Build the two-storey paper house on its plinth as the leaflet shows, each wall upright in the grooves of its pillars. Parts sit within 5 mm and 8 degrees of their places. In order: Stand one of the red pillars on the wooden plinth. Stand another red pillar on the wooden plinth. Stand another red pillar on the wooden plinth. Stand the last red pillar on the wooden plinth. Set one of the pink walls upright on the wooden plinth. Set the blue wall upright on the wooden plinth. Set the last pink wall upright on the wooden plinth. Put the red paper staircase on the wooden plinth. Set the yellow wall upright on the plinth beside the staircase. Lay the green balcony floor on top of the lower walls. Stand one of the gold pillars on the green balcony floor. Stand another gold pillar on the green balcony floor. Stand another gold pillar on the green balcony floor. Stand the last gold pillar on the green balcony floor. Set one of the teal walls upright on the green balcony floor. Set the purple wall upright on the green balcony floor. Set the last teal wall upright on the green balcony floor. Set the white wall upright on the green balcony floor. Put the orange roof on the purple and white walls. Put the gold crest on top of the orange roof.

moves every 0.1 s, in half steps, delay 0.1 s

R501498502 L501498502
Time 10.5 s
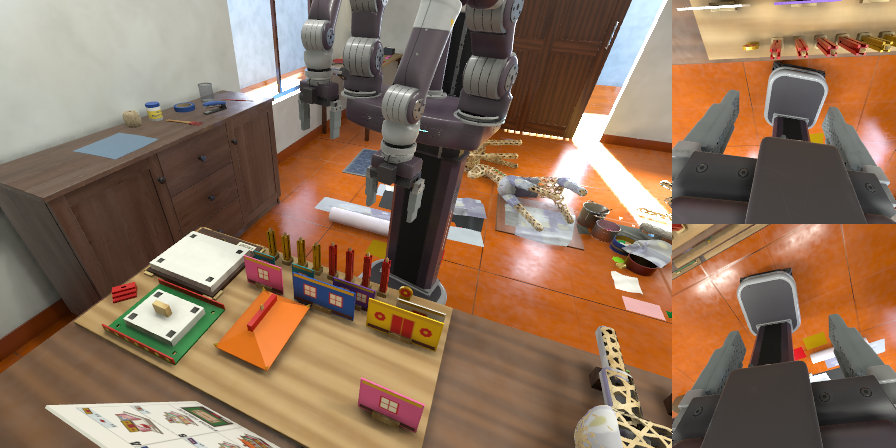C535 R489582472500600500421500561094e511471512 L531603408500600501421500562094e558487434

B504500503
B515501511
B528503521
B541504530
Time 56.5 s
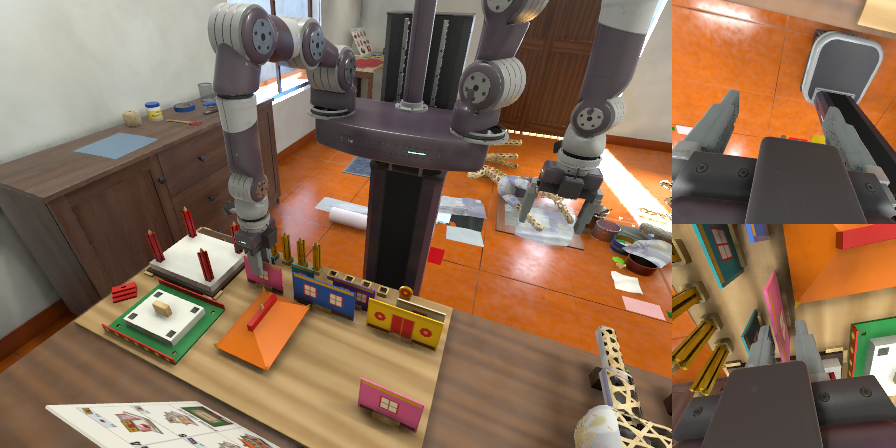C535 R455643401500600500459500409025e460517411 L614603396500600499409500541094e603478411

hold
R499498503499502498475
hold
hold
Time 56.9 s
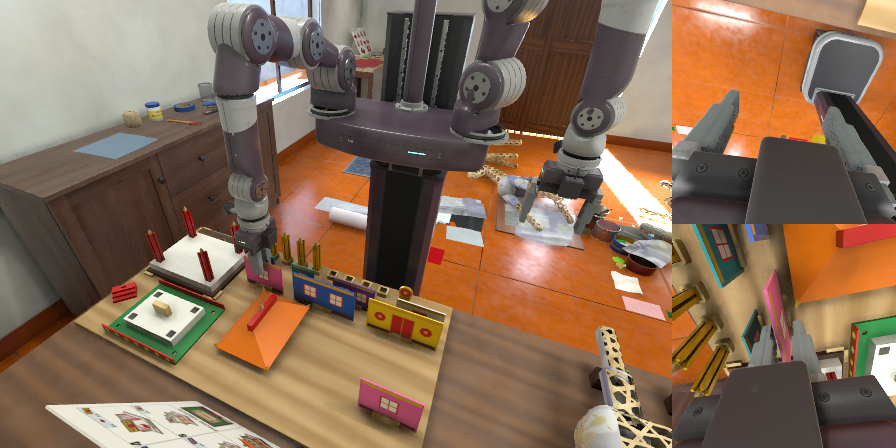C535 R455643402500600500458500409002e460517411 L614603396500600499409500541094e603479411

hold
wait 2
R501472502
R499442503
R488410508500508500500
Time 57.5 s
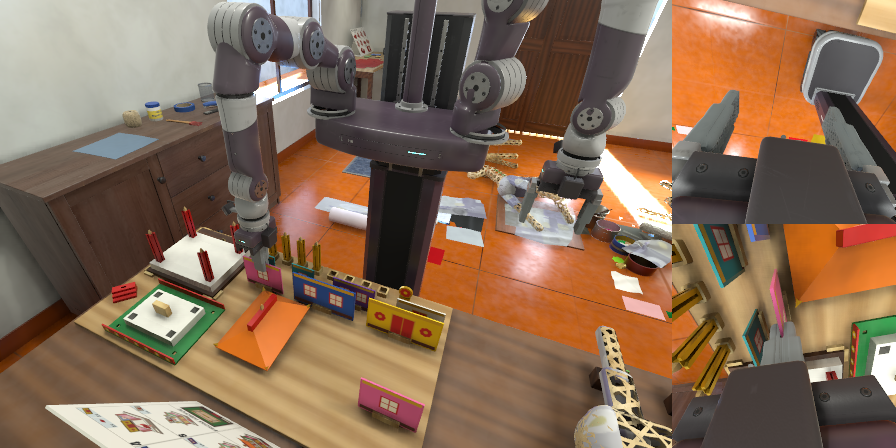C535 R455641401500600500458500409002e460515412 L614603396500600500409500541094e603479411

R474392515500518500500
R445394528500536500500
R419410539502554499500
R405428547502564499500
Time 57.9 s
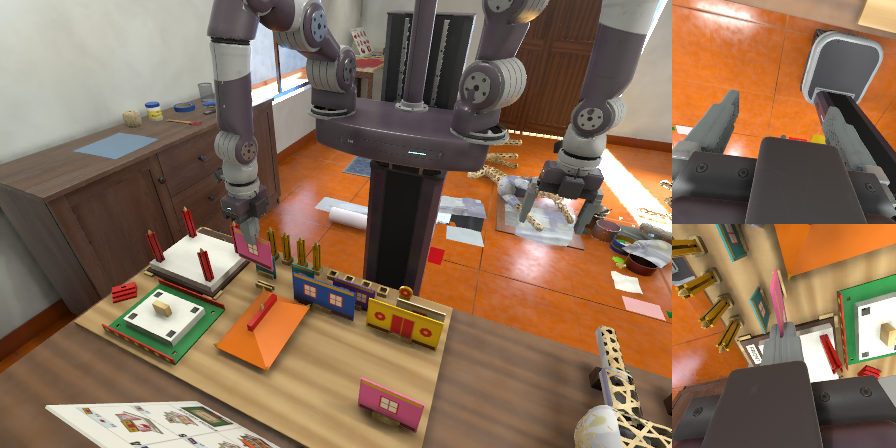C535 R449620404500600498446498416002e460496422 L614603396500600500409500541094e603479411

R399438549502566499500
R399448549503566501500
R399456549503566501500
R399464549501568502500
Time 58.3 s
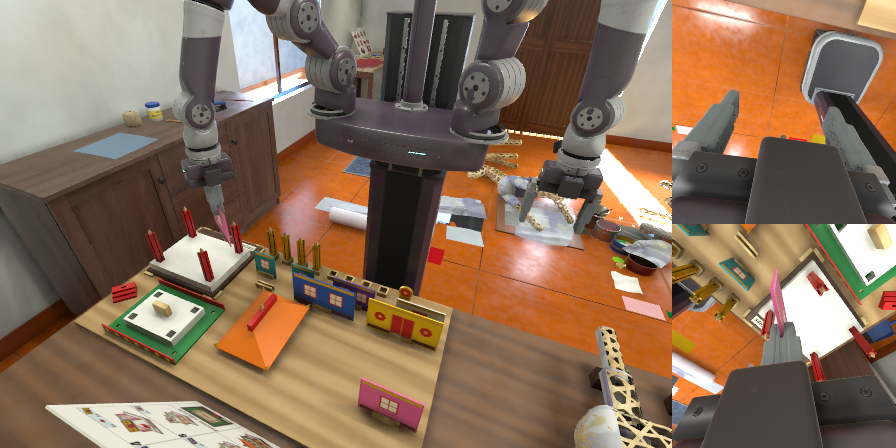C535 R426606415500600499411500455002e451488440 L614603396500600499409500541094e603479411

R401470548501568502500
R399478549501566502500
R399486549501566502500
R403500548501566502500
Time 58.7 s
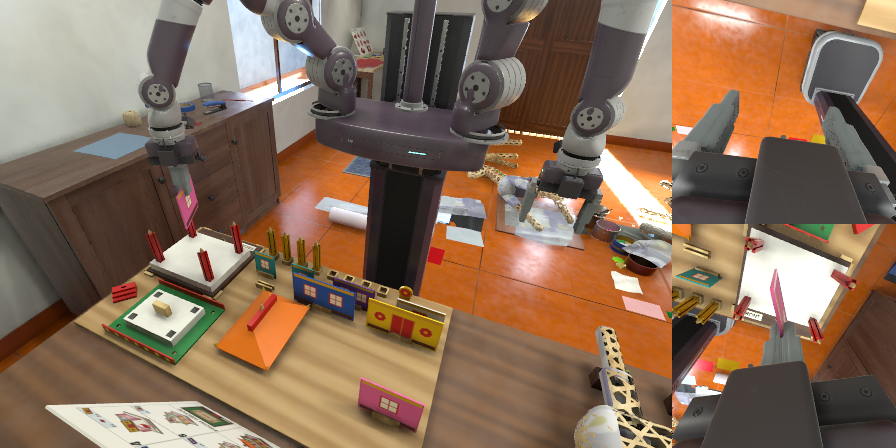C535 R407601424500600499400500496002e444489446 L614603396500600499409500541094e603479411

R408516545501562502500
R434532534501544502500
R464540518501524502500
R486526507501510502500
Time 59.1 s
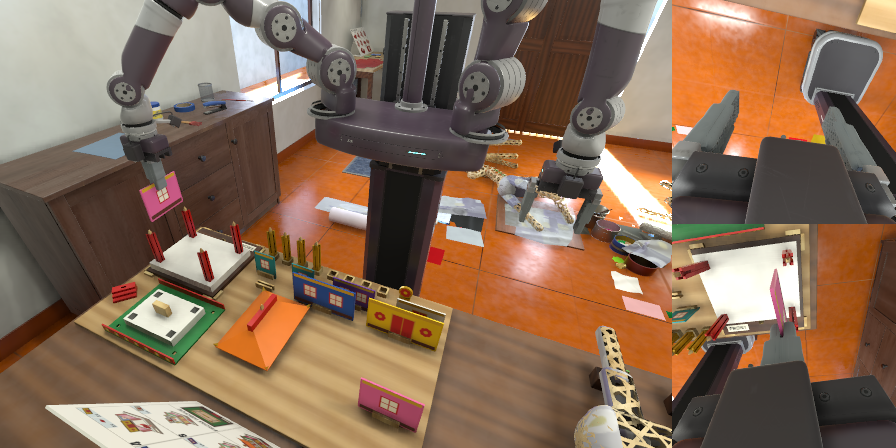C535 R389604432500600499407501537002e435497452 L614603396500600499409500541094e603479411

hold
hold
R504498503
hold
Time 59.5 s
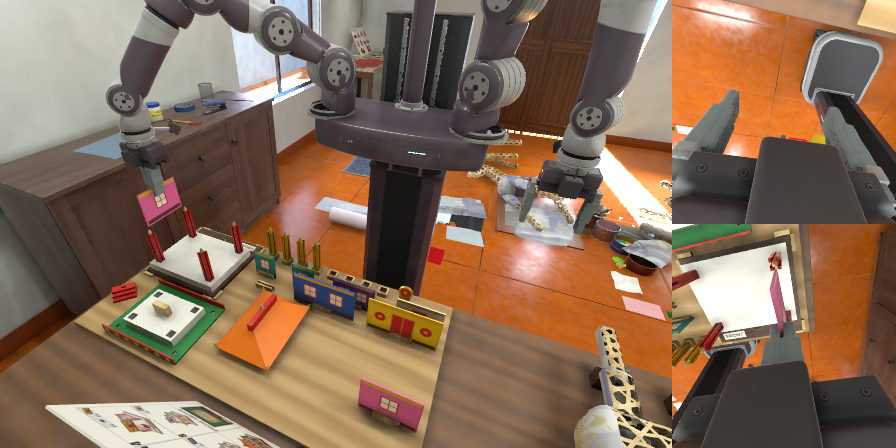C535 R387607433499600500409500541002e433500452 L614603396500600499409500541094e603479411

R504502503
R504504503
R503506501
R501508502
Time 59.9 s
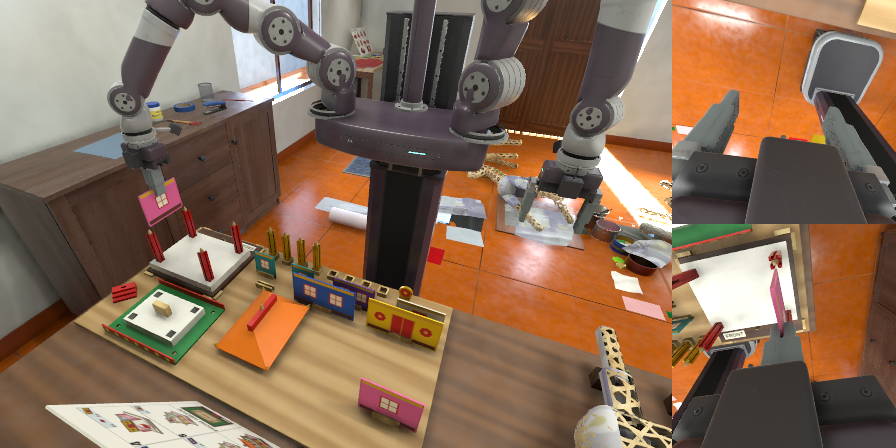C535 R388608433500600500409500541002e433501451 L614603396500600499409500541094e603479411

R501508502
R501508502
R503508501
R503508501
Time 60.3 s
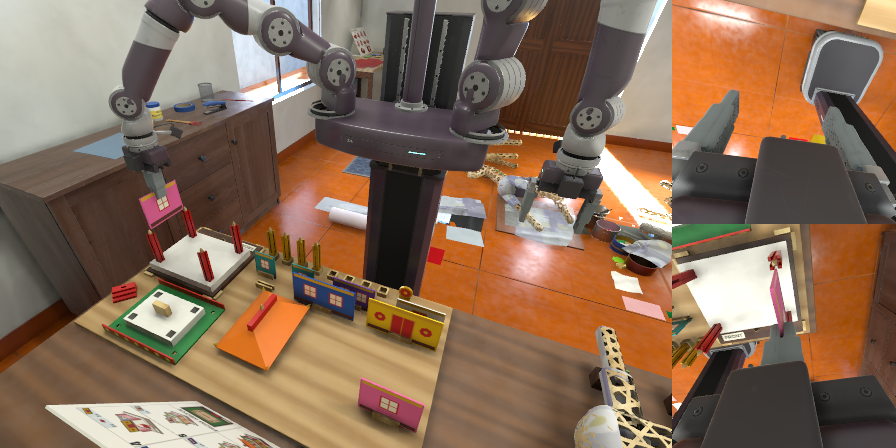C535 R387610433500600500409500541002e432502451 L614603396500600499409500541094e603479411

R503506501
R500506500
R500508500
R501508502
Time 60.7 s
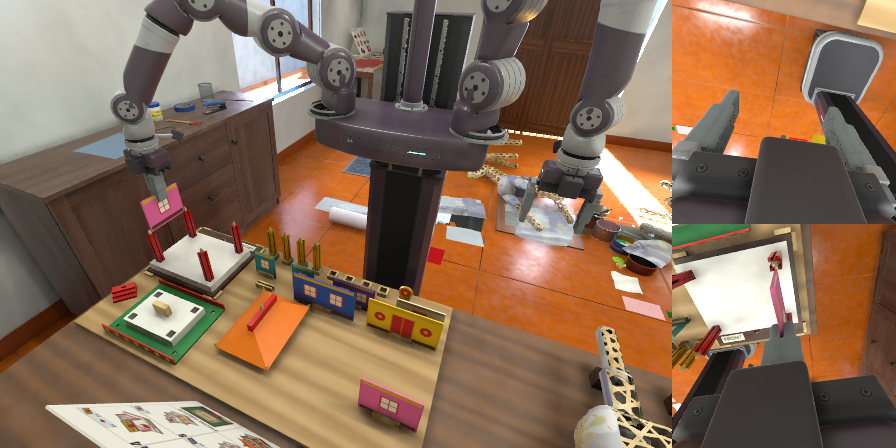C535 R388612433500600500409500541002e431503451 L614603396500600499409500541094e603479411

hold
hold
R503498501
hold
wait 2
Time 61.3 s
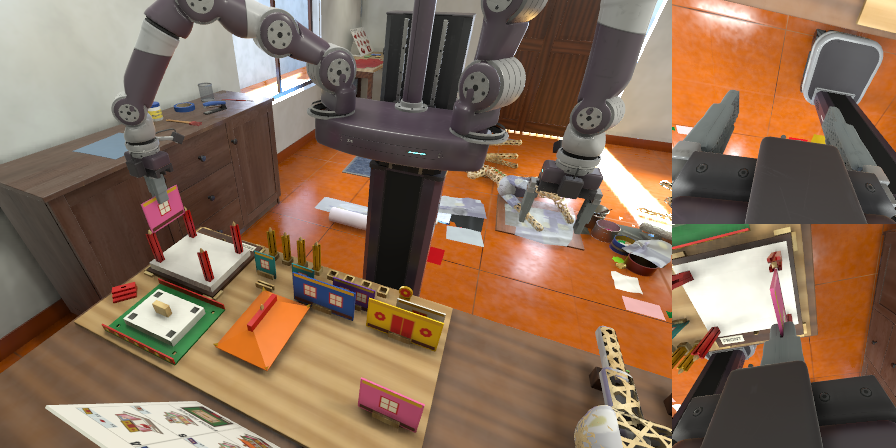C535 R388613433500600500409500541002e431504451 L614603396500600499409500541094e603479411

R501520502
R501544502
R501560502
R500562500
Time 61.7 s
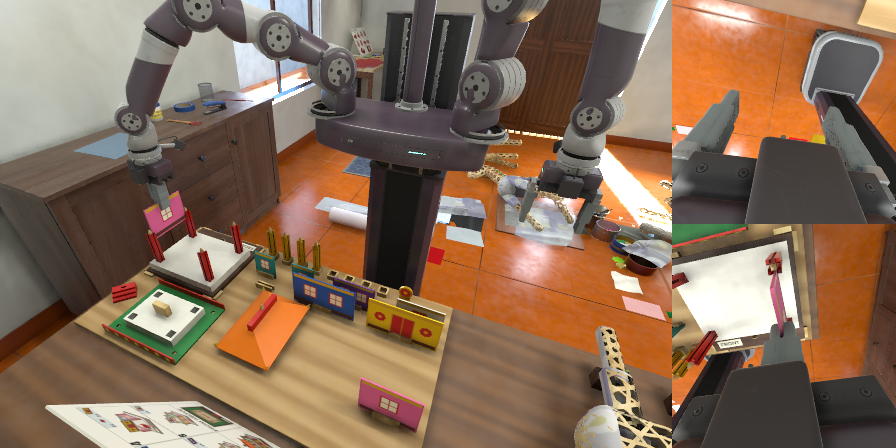C535 R388620433500600500409500541002e429508450 L614603396500600499409500541094e603479411

R502560499
R503556501
R503542501
R501524502
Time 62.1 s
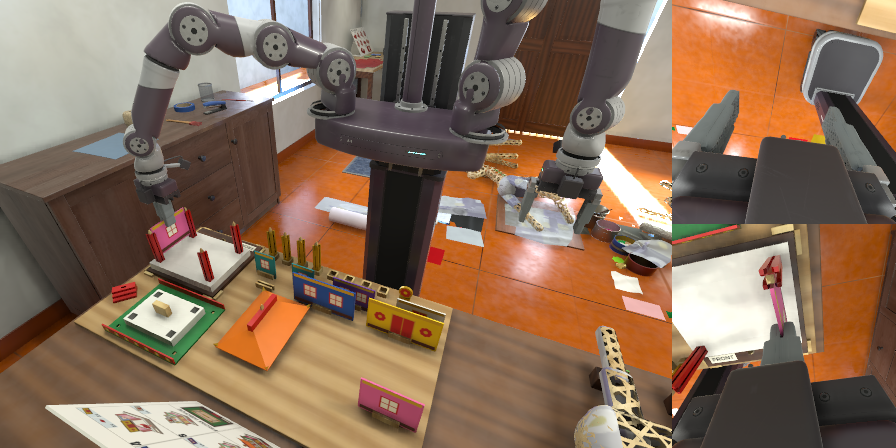C535 R388633433500600500409500541002e426518449 L614603396500600499409500541094e603478411

R501508502
R501500502500500500518
hold
hold
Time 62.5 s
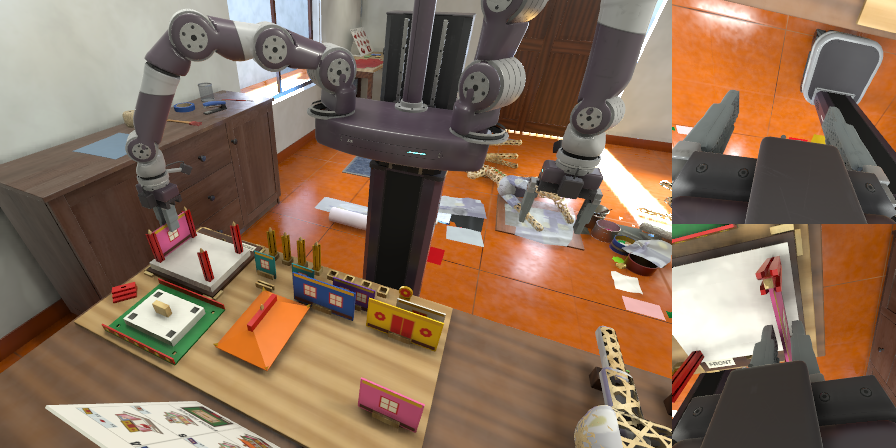C535 R387635433500600500409500541020e425521448 L614603396500600499409500541094e603479411

R503498501
hold
hold
hold
R501474502
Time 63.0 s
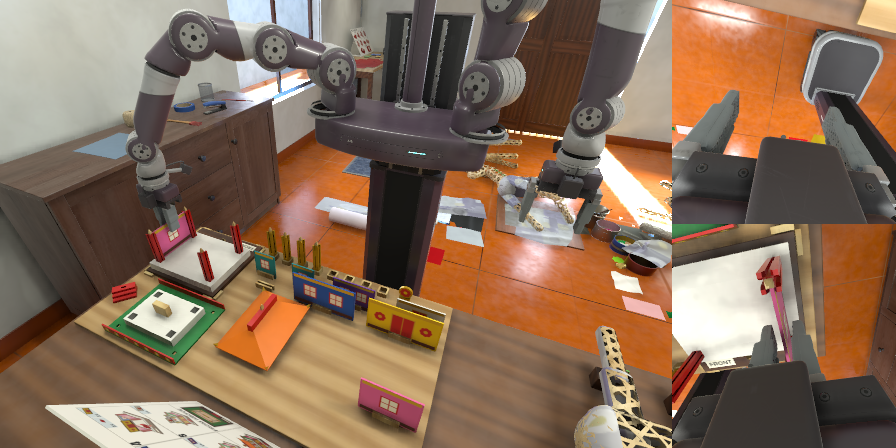C535 R388635433500600500409500541020e425521448 L614603396500600499409500541094e603479411

R506448499500498500500
R528426488500488500500
R557422475500476500500
R589440459500462500500
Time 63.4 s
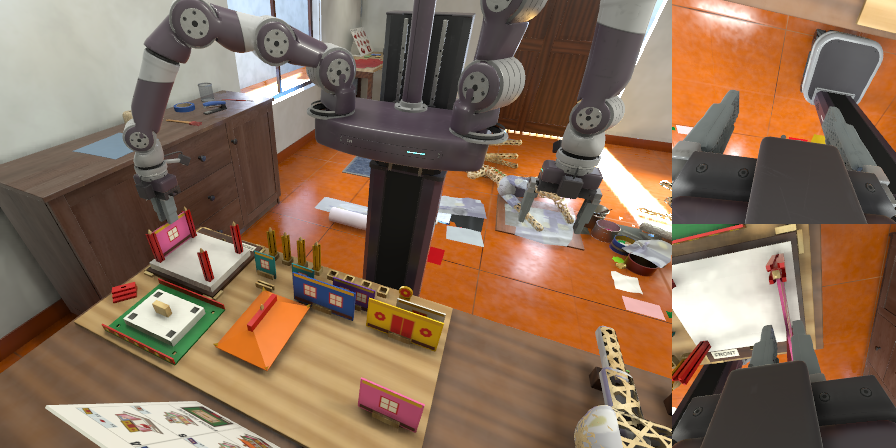C535 R391624431499600500406500535020e431508447 L613603396500600499409500541094e603479411

R611470450499450498500
R622488444499446498500
R624500443499444498503
R625508445502444499500
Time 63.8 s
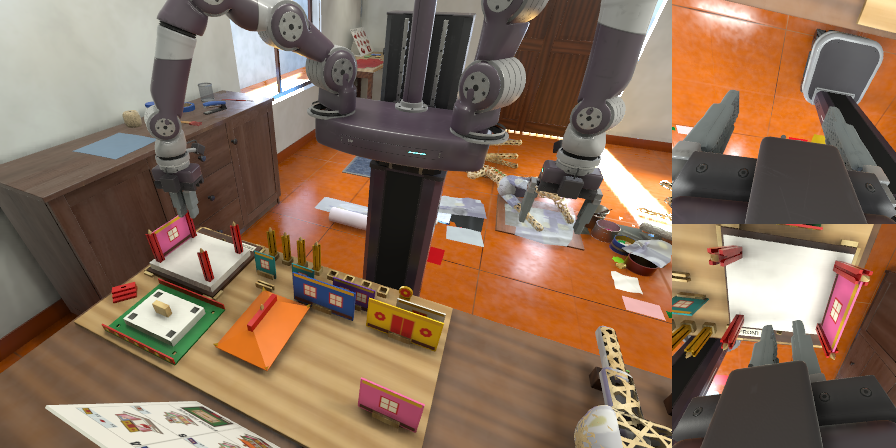C535 R411618422499600499400499506020e440499441 L614603396500600499409500541094e603479411

R625512445501444497503
R624514443499444498500
R622516444499446498500
R622520444499446498500
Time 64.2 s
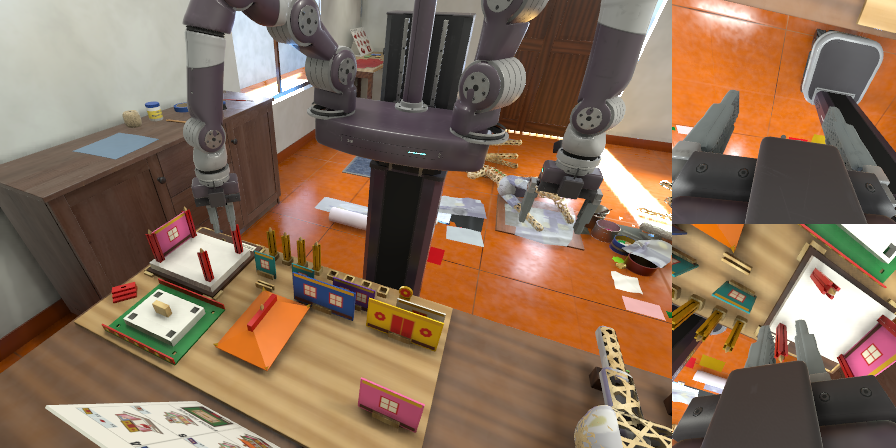C535 R437620410499600500406499466026e453497428 L614603396500600499409500541094e603478411

R622522444499446498500
R621526447499446498500
R620528445499446498500
R618532446499446498500
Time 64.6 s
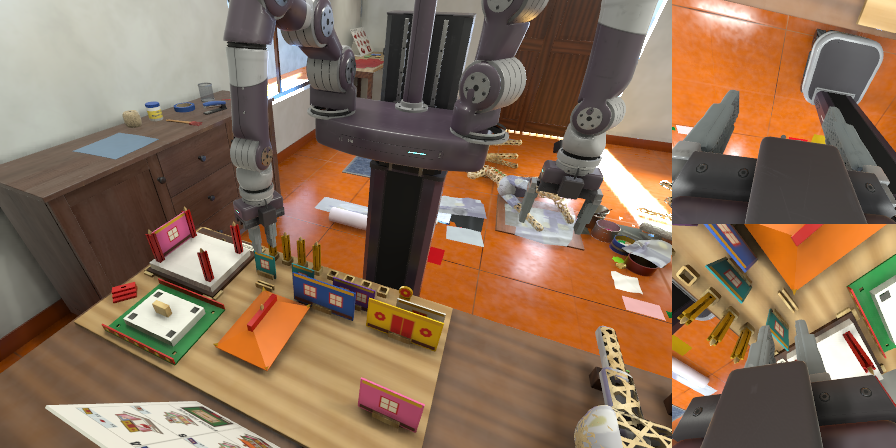C535 R465626397499600500429499429026e475502413 L614603396500600499409500541094e603478411

R611534450499450498500
R588534462499460498500
R558530477499474498500
R529518490496486497500
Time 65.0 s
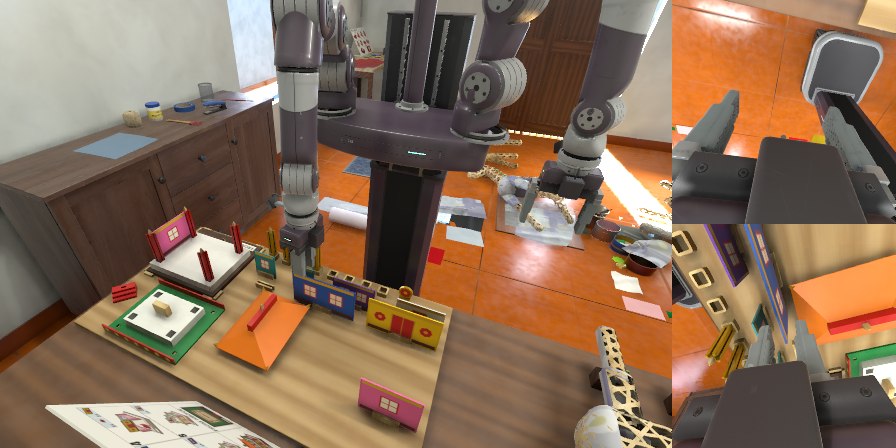C535 R484632388499600500453500412026e487507407 L614603396500600499409500541094e603478411

hold
hold
R501498502500500500500
hold
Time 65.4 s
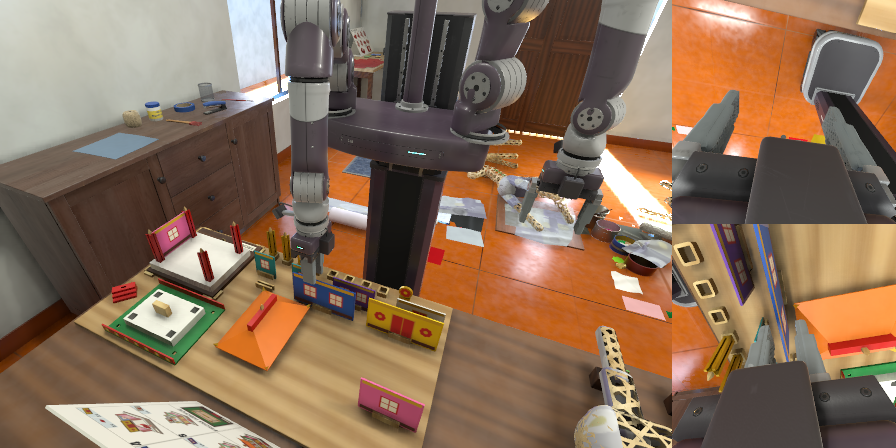C535 R488634386500600499459499409026e490510406 L614603396500600499409500541094e603479411

hold
R499516503
R499532503
R499538503
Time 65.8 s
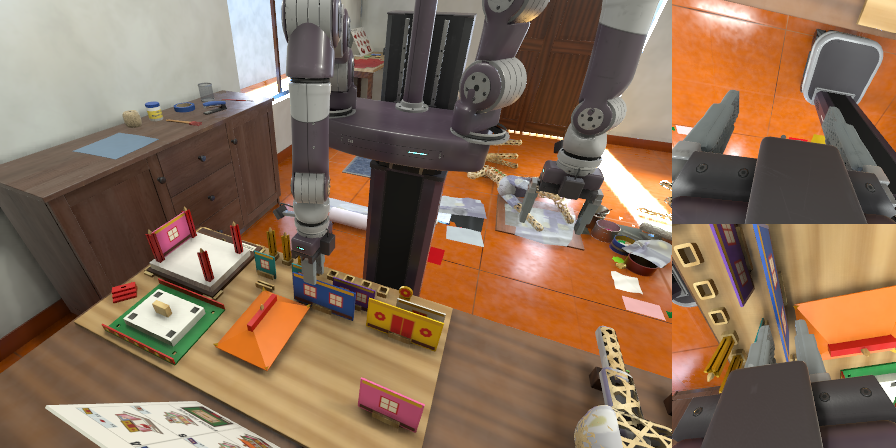C535 R488635386499600499459499409026e490511405 L614603396500600499409500541094e603479411

R499534503
R499522503
R499508503
hold
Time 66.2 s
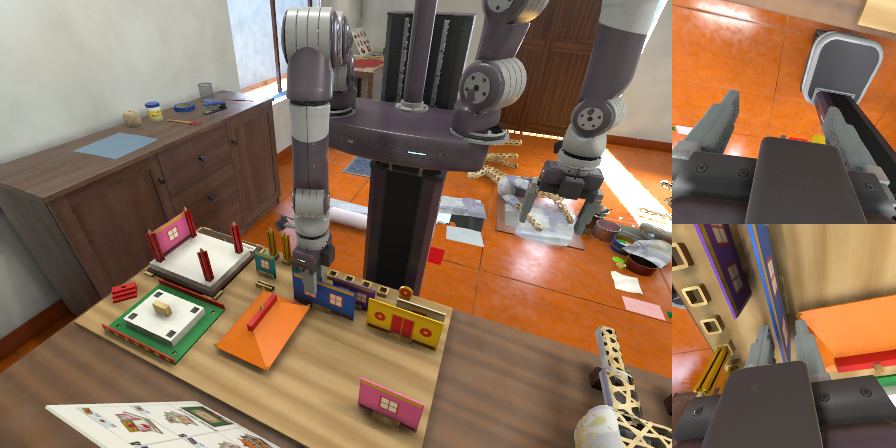C535 R488643386500600500459499409026e490517403 L614603396500600499409500541094e603479411

R499498503500500500474
hold
hold
hold
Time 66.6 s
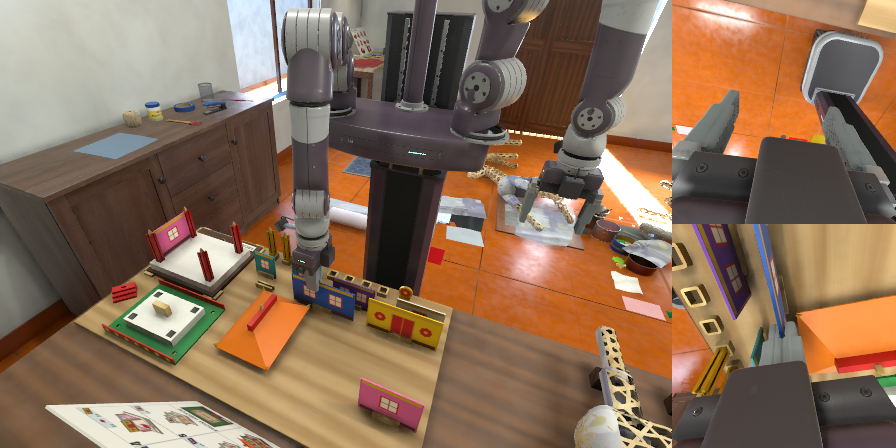C535 R488643386500600500459499409002e490518403 L614603396500600499409500541094e603479411

hold
hold
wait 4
R499476503
R495450503
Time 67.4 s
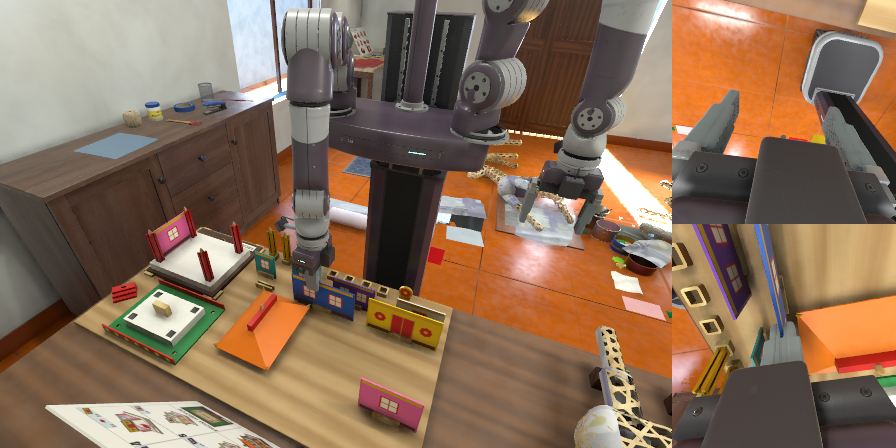C535 R488641386500600499459499409002e490516403 L614603396500600500409500541094e603479411

R473426509
R449414519
R423416526
R406426530
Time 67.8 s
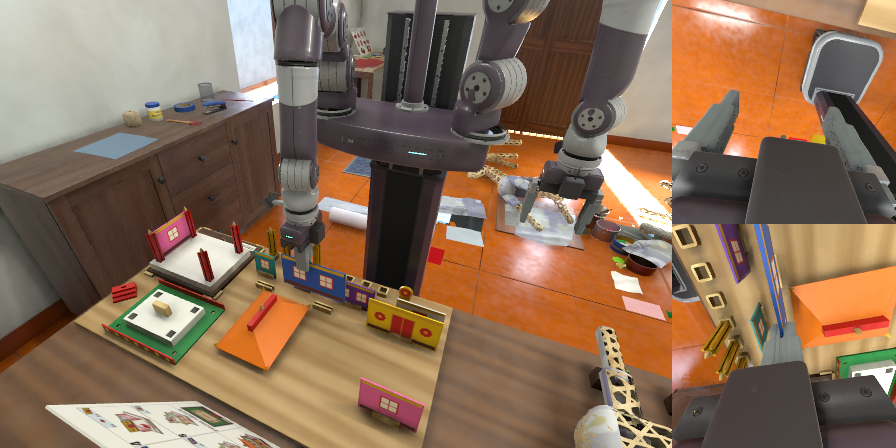C535 R481627388500600499459499409002e486505409 L614603396500600500409500541094e603479411

R394436534
R390442536
R389448534
R386452536
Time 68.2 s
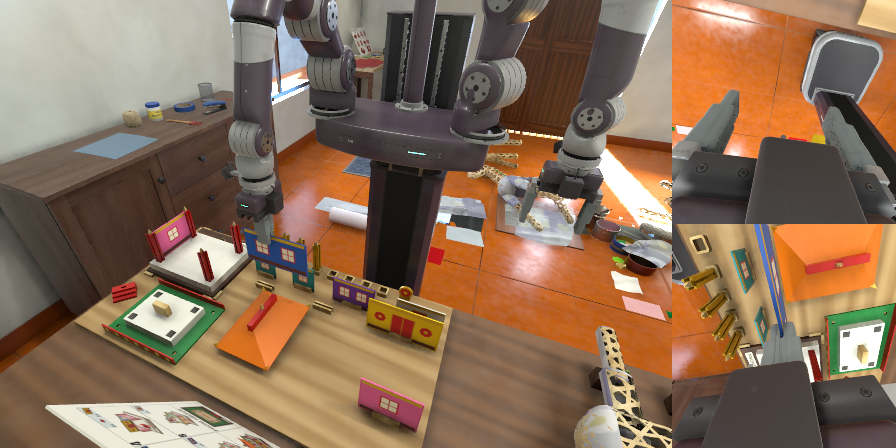C535 R456612395500600499459499409002e469492423 L614603396500600500409500541094e603479411

R384460537
R384462537
R381466536
R381472536
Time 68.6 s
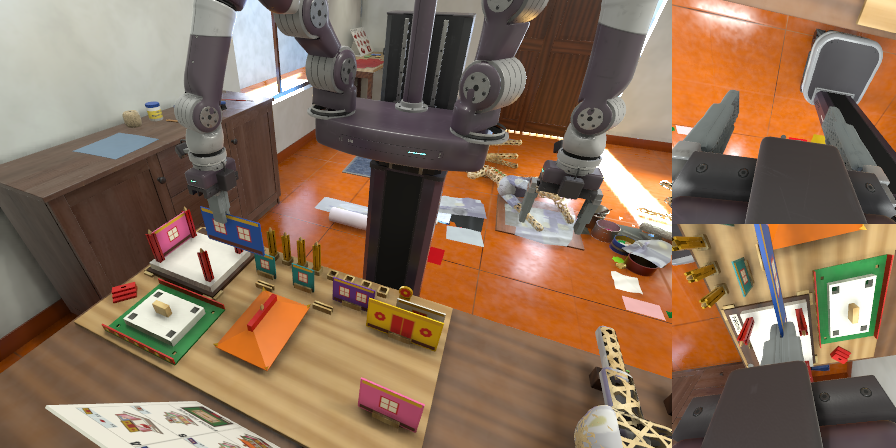C535 R434605402500600499459499409002e460489430 L614603396500600499409500541094e603479411

R380478537
R380486537
R384500537500500500500
R394516534
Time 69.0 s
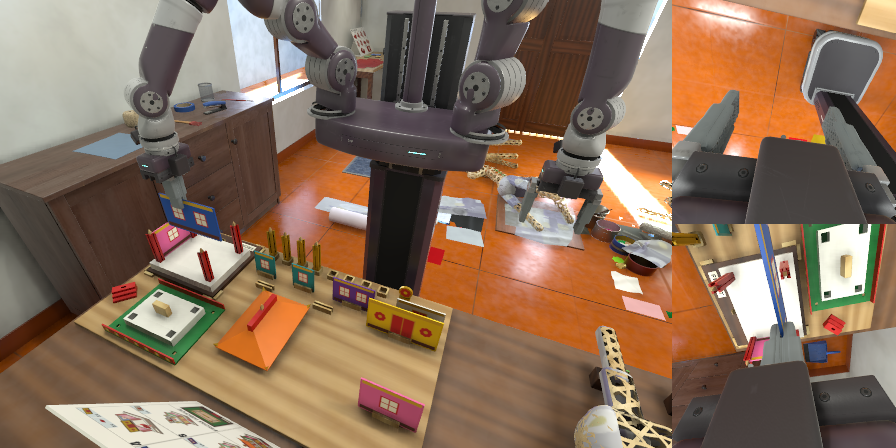C535 R406601410501600499459500409002e445494439 L614603396500600499409500541094e603479411

R425530525
R460534514
R487522505
hold
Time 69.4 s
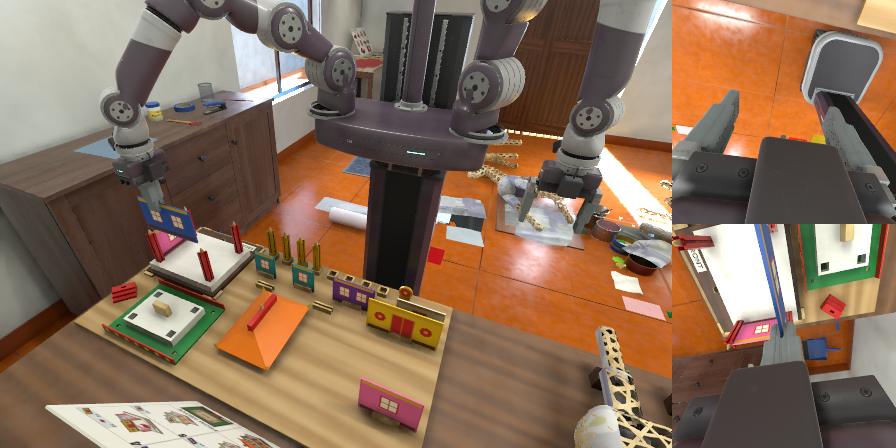C535 R396607413501600499459500409002e438501440 L613603396500600499409500541094e603479411

hold
hold
hold
hold
hold
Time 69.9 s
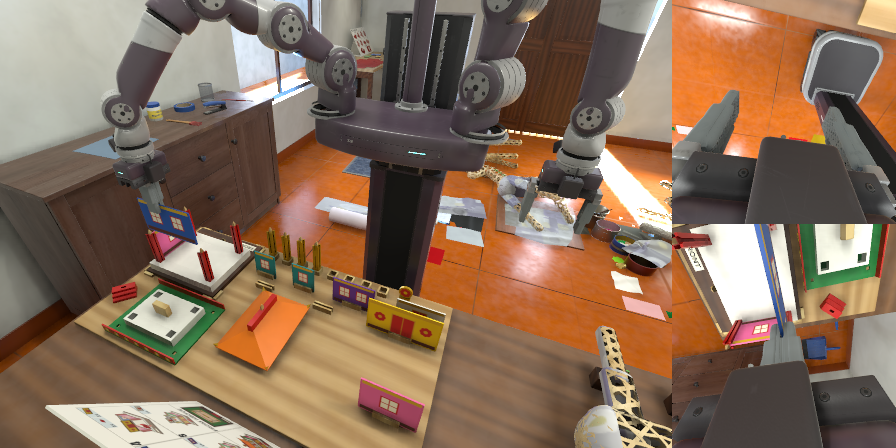C535 R395608413500600499459500409002e438502440 L614603396500600499409500541094e603479411

R503498501
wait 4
R503500501
R504504503501500502500
R502506504
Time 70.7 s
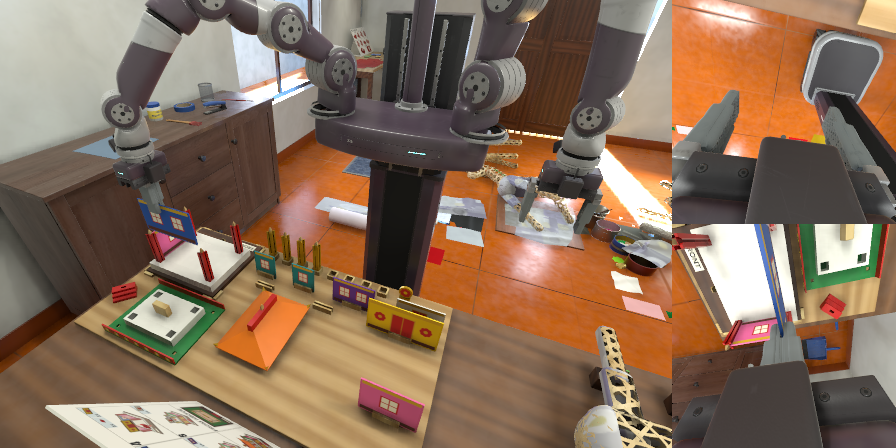C535 R396608413500600499459499409002e438502440 L614603396500600499409500541094e603479411

R501508502
R501508502
R501508502
R501508502
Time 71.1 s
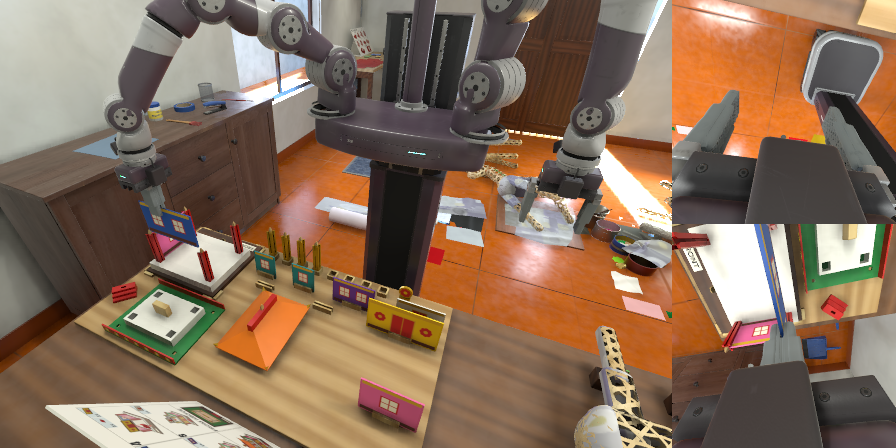C535 R396610413499600500459500409002e438503440 L614603396500600499409500541094e603479411

R503508501
R503508501
R503508501
R501508502
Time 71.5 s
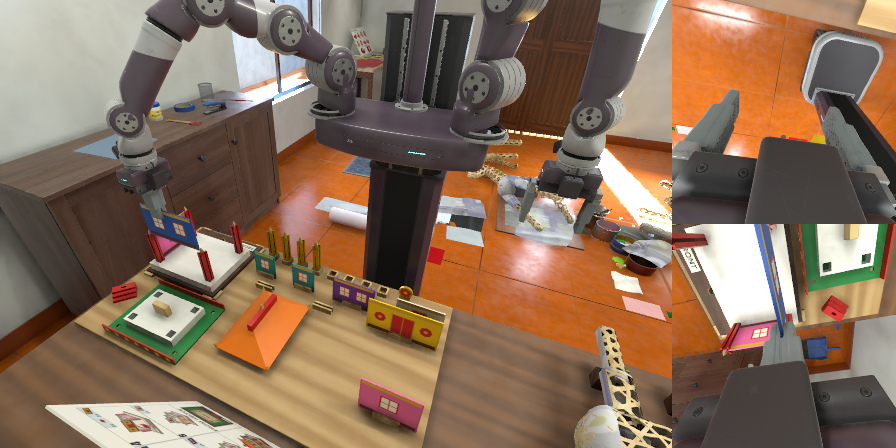C535 R396612413499600500459500409002e437505439 L614603396500600499409500541094e603479411

R501504502
R501500502
hold
hold
R501520502
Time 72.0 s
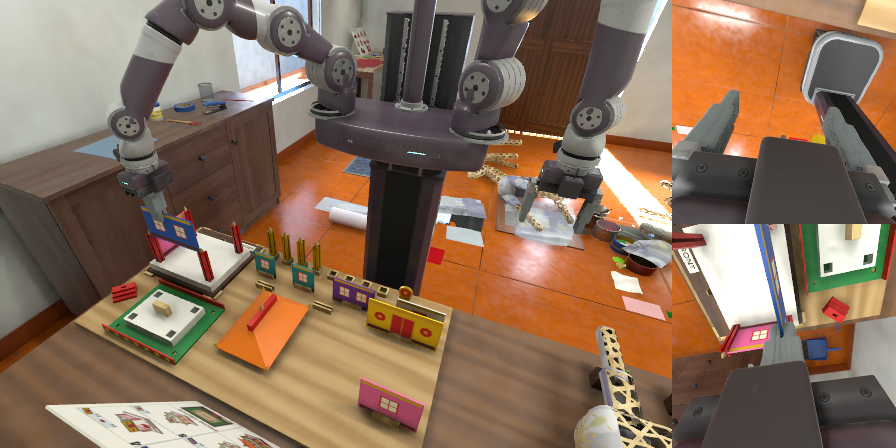C535 R396613413499600500459500409002e437506439 L614603396500600499409500541094e603479411

R501544502
R501560502
R501562502
R500562500
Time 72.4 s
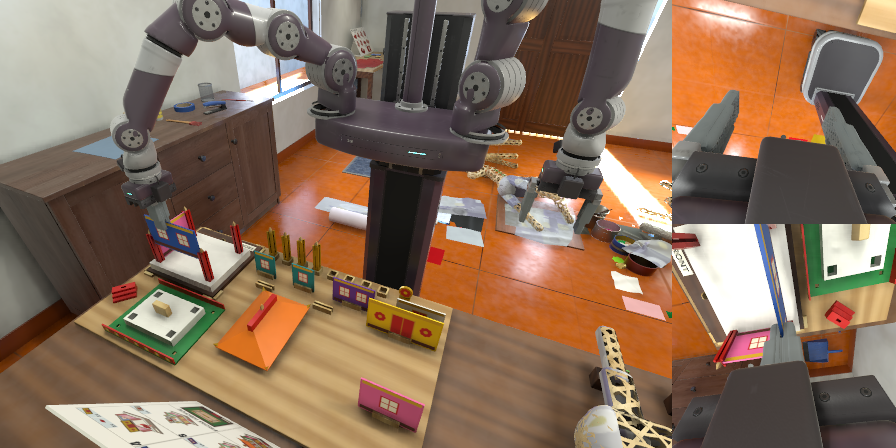C535 R396621413500600500459500409002e435512438 L614603396500600499409500541094e603479411

R503556501
R503540501
R501524502
R501510502
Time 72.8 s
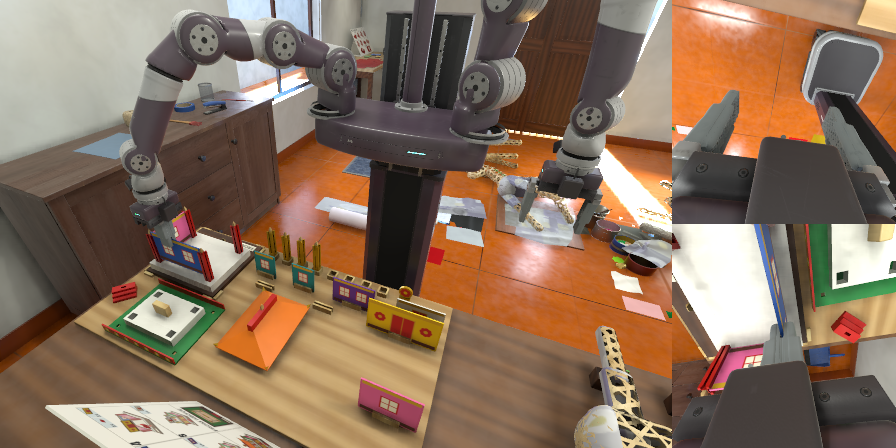C535 R396633413500600500459500409002e432521436 L614603396500600499409500541094e603479411

R501502502498500501518
hold
R501498502500500500500
hold
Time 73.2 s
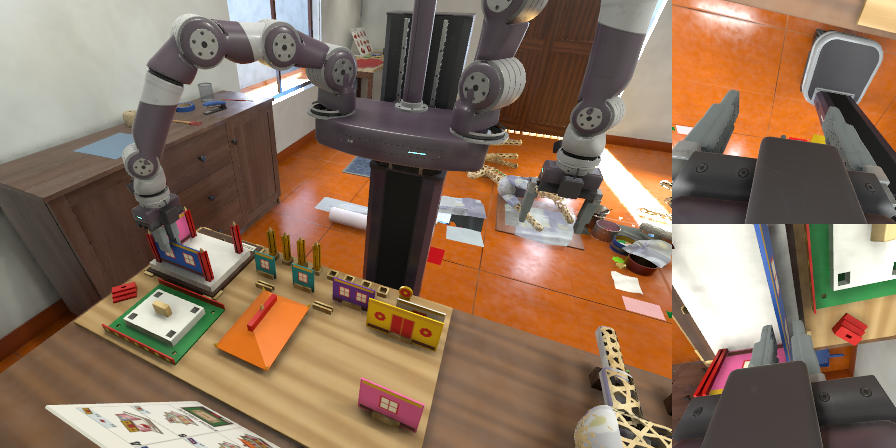C535 R396635413499600499459499409020e432522436 L614603396500600499409500541094e603479411

hold
hold
R503474501
R507450496
R528434476
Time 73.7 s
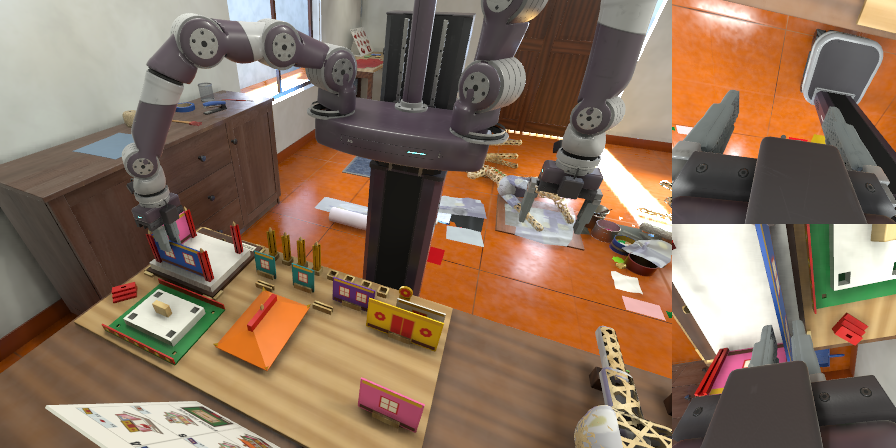C535 R396632413499600500459499409020e433518436 L614603396500600499409500541094e603478411

R557434453
R580452432
R594474420497500499500
R599492418
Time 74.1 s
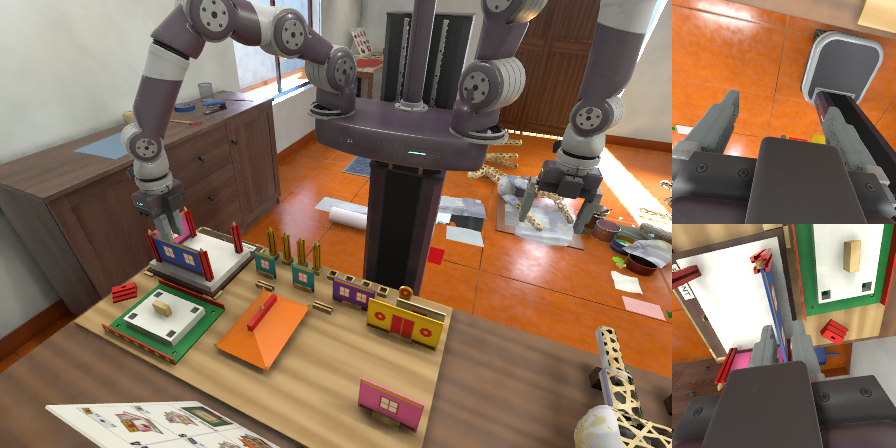C535 R406621404499600499459499409020e441509432 L614603396500600499409500541094e603479411

R599498418497500499503
R598504416
R598508416497500499503
R601512417
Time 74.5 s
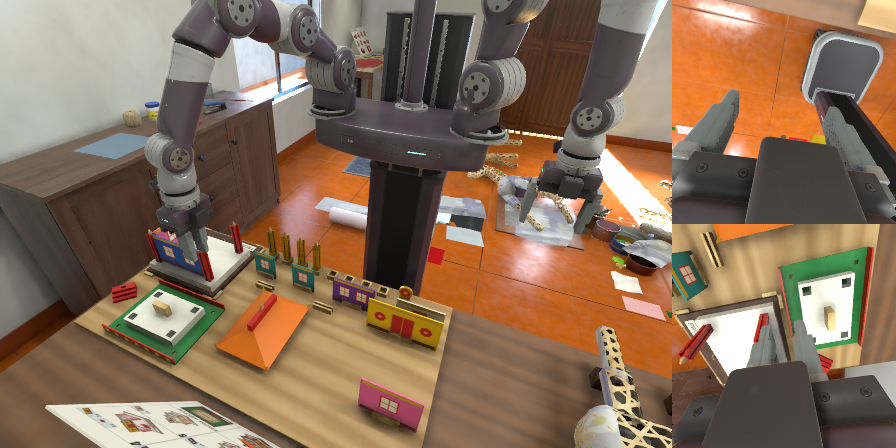C535 R429621384498600498459497409026e457508418 L614603396500600499409500541094e603478411

R601514417
R598516416
R597520417497500499500
R597524417
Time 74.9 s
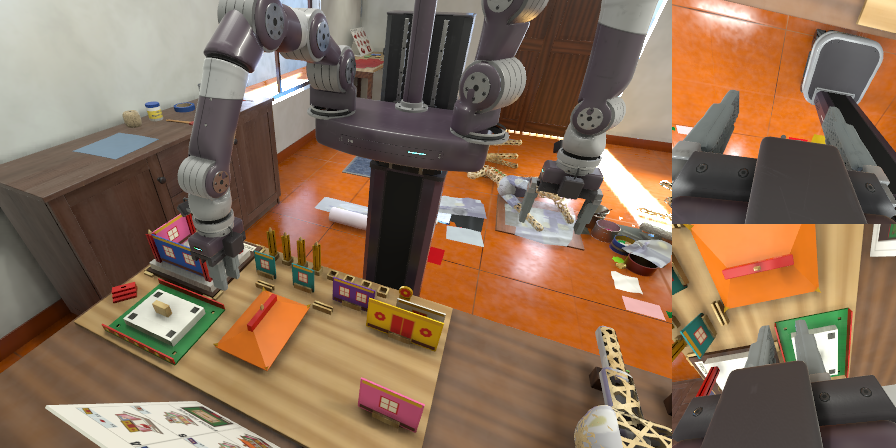C535 R450624366498600498458497409026e470514408 L614603396500600499409500541094e603478411

R597526417
R594528420496498500500
R586530427
R565530447
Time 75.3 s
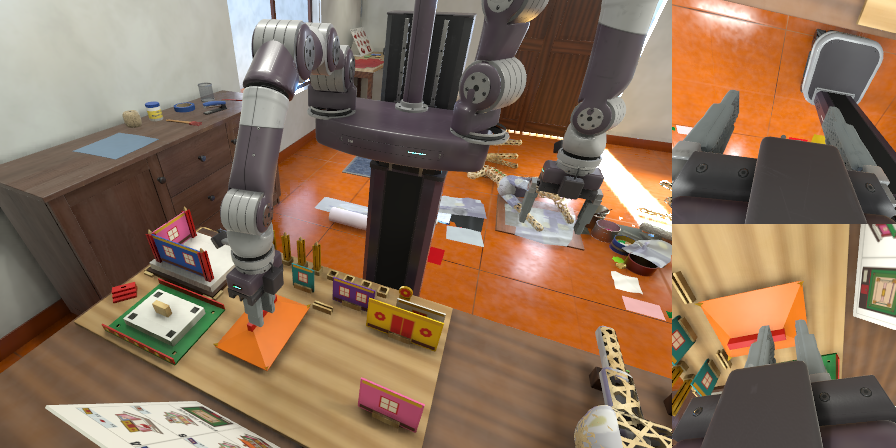C535 R470629349498600496459496409026e483526400 L614603396500600499409500541094e603478411

R541524466
R519514484
hold
hold
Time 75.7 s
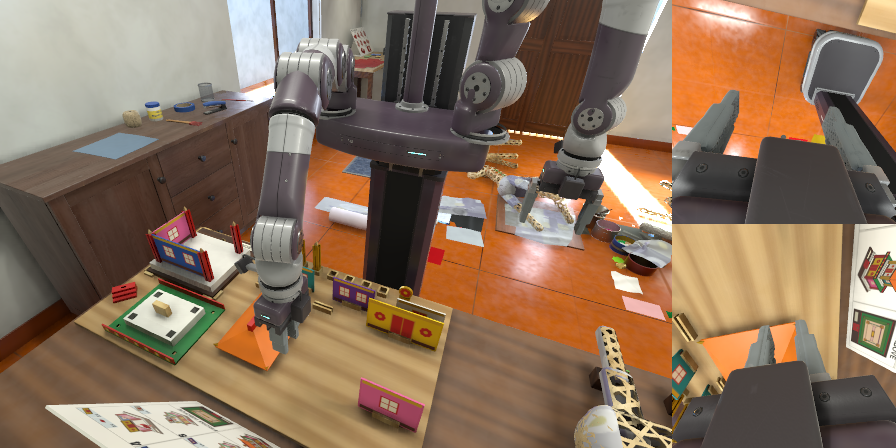C535 R478634342498600496459496409026e486533399 L614603396500600499409500541094e603478411

hold
hold
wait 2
R496498502
hold
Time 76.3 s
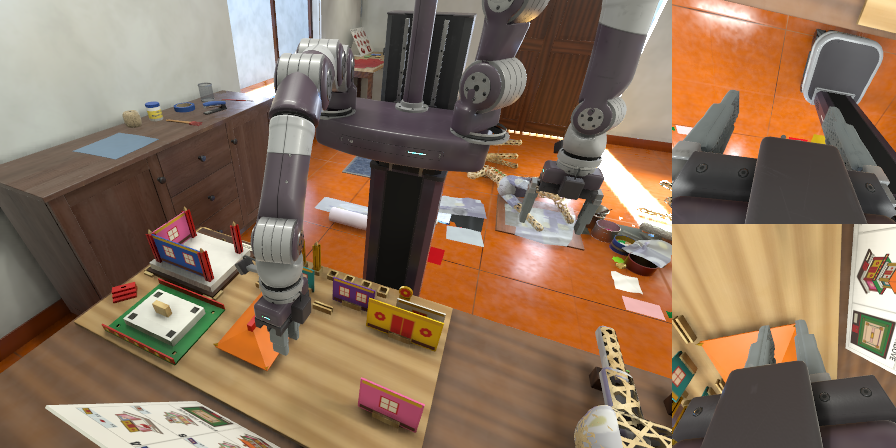C535 R478634342498600496459495409026e486533399 L614603396500600499409500541094e603478411

hold
hold
B500503500
B500513500
B500527500
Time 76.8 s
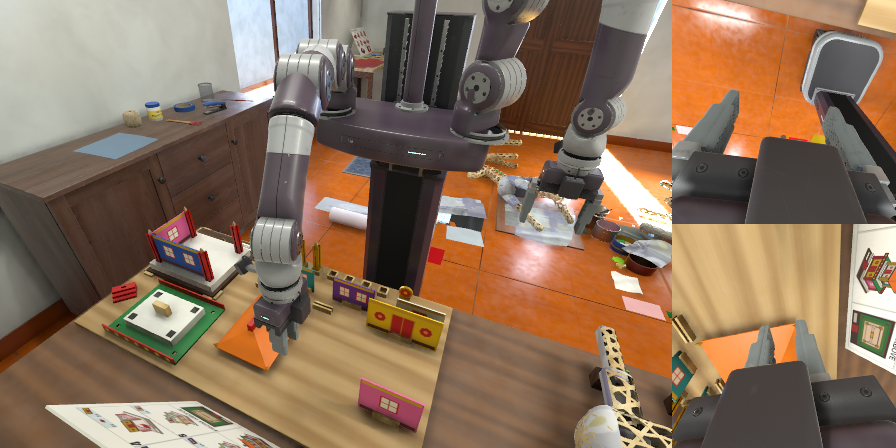C535 R478634342498600495459495409026e486533398 L614603396500600499409500541094e604478411

B499540500
B499551500
B499557500
B499561500
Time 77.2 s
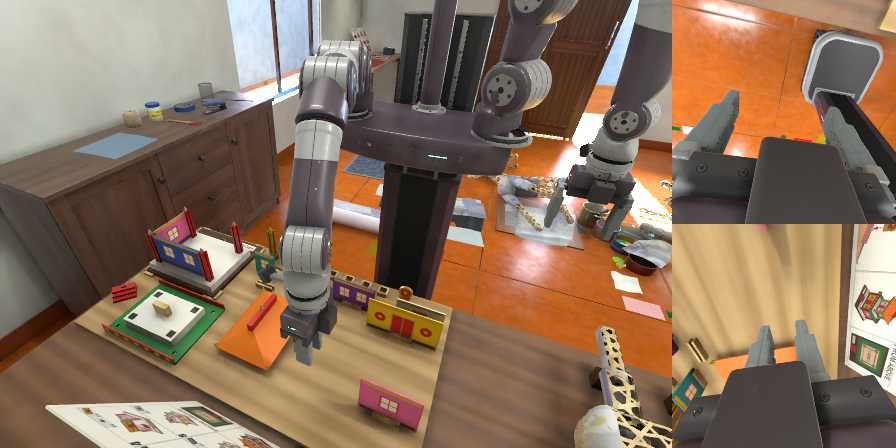C535 R492634336499600495459495409026e501533392 L628603390500600499409500541094e618479405

B499559500
B499555500
B499546500
B500536500
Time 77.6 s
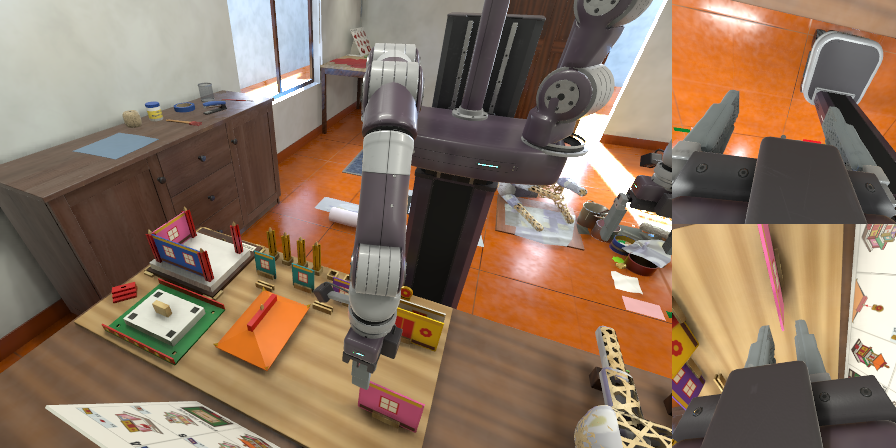C535 R516634326498600496459495409026e523533382 L652604379500600500409500541094e640478395

B500522500
hold
hold
hold
